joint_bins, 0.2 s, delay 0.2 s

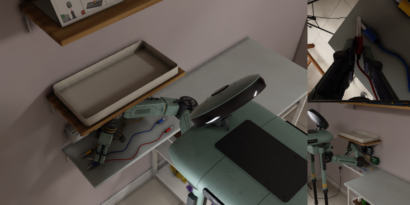R joints 43 79 -74 121 98 -84 36, 611 216 62, -6 45 -89, 65 -66 -38, 13. Torso joints 606. Base. Camera -290 664 1412, 53 -45 -71, -65 -76 0

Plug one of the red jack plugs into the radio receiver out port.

135 126 128 129 118 142 165 0 128 128 128 128
